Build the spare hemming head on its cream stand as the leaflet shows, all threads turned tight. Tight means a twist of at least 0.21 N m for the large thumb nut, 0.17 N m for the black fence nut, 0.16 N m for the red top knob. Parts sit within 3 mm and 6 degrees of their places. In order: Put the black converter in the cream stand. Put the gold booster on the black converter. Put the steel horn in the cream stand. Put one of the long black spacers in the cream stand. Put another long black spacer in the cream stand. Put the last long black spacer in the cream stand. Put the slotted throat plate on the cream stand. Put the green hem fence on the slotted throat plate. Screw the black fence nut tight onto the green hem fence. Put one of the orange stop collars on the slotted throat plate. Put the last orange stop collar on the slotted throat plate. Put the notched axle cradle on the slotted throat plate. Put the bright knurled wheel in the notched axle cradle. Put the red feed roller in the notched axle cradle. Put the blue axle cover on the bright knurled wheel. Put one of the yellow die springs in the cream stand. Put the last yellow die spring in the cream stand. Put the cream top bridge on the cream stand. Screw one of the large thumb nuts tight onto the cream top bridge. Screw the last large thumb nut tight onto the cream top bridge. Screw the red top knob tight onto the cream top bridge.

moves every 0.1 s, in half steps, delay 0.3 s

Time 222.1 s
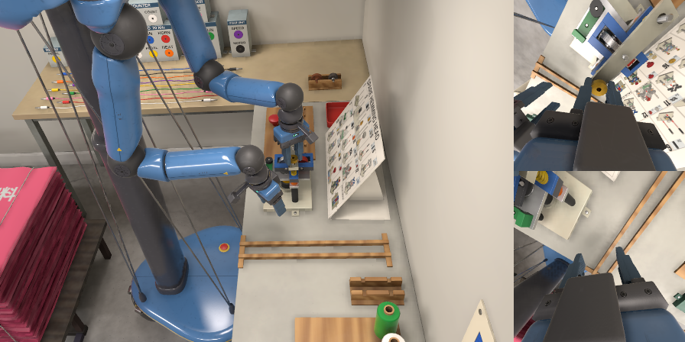C544 R488759480520597516563500422060e396698476 L504745513500600500589500545029e444697565

L500500500500548500500
L500500500500592500500
L500500500500612500500
L500500500500616500500
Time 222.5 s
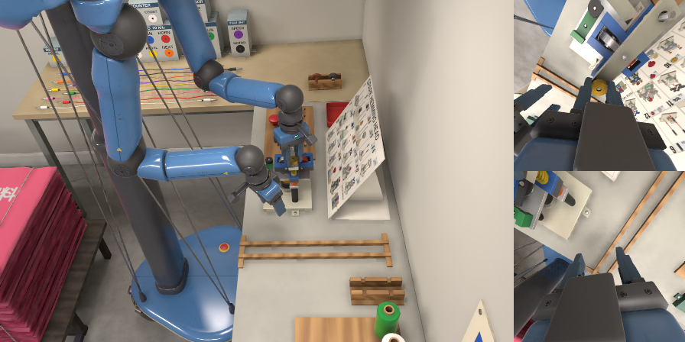C544 R488759480520597516563500422060e396698476 L504746513500600500592500538029e444697565

L500500500500616500500
L500500500500614500500
L500500500500614500500
L498500500500616500500
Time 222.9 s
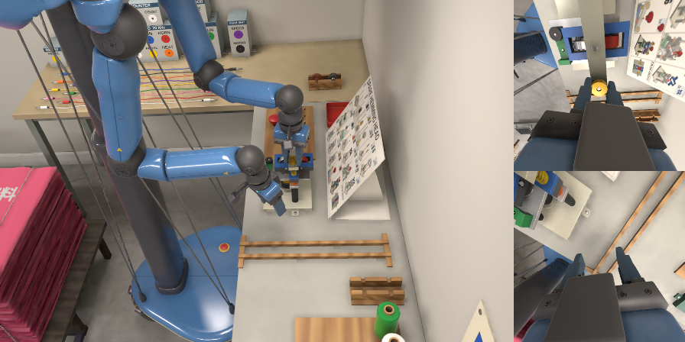C544 R488759480520597516563500422060e396698476 L504746513500600500590500457029e444697565

L498500500500616502500
L498500500500616502500
L498500500500616500500
L498500500500616500500
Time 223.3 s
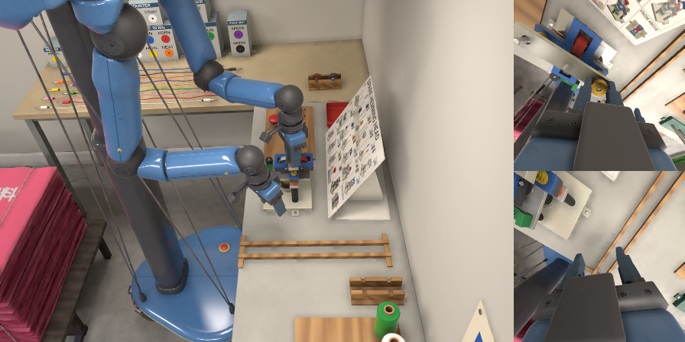C544 R488759480520597516563500422060e396698476 L504746513500600500525500403029e444697565

L498500502500616500500
L498500502500614500500
L498500502500614500500
L498500502500616500500
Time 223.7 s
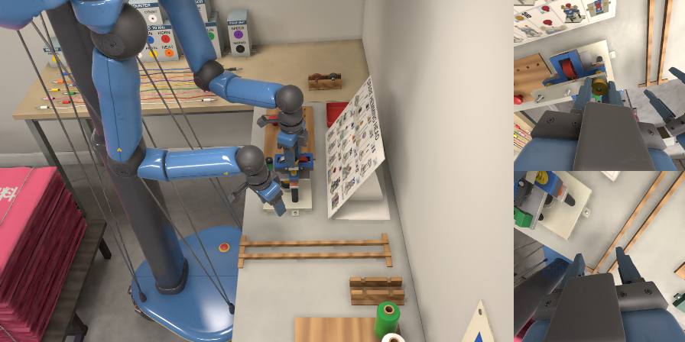C544 R488759480520597516563500422060e396698476 L504747513500600500442500419029e444697565

L500500502500616500500
L500500502502616500500
L500500502502616500500
L500500502500616500500
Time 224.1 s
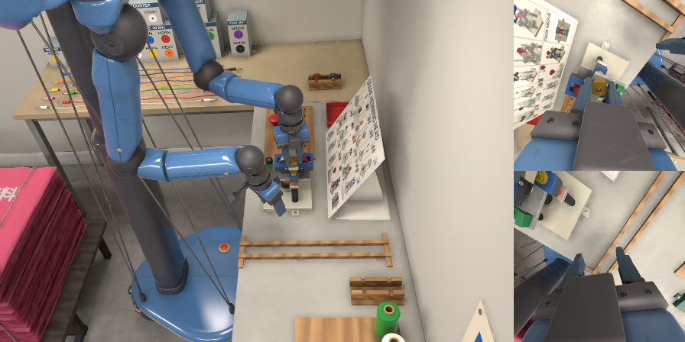C544 R488759480520597516563500422060e396698476 L504747513500600500400500492029e444697566

L500500502500614500500
L500500502500614500500
L500500502500616500500
L500500502500616500500
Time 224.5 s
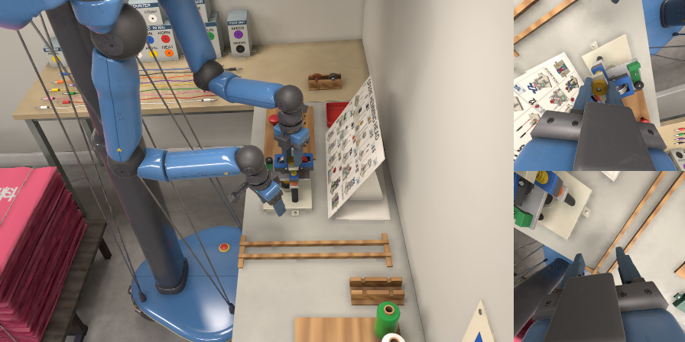C544 R488759480520597516563500422060e396698476 L504747513500600500430500571029e444697565

L502500502500616500500
L502500502500608500500
L502500500500566500500
L502500500500522500500
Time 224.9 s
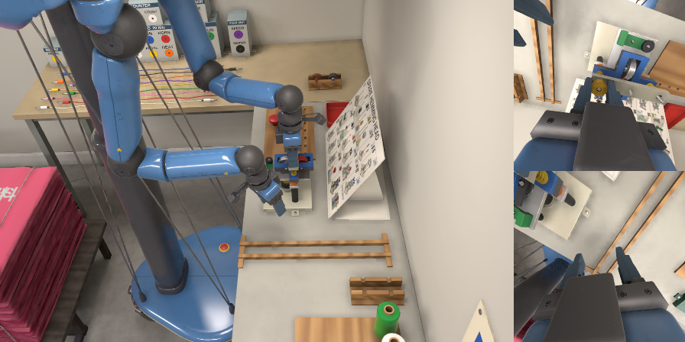C544 R488759480520597516563500422060e396698476 L504747513500600500510500600029e444697566

L502500500500504500500
hold
L500500500500500500510
L500500500500500500508
